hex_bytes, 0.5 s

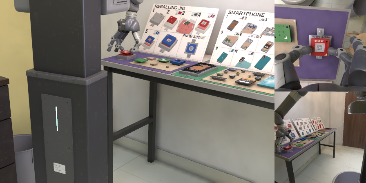R -51 399 1924, -13 98 -16, -79 0 62, 44, tips 0 -36 159, 30 95 176, 0 31 160, -30 95 176. Base. Camera 438, 1 31 95, 100 -2 0

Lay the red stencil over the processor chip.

7E8805865800800800CE8800800800800800800800800800800800800800800800
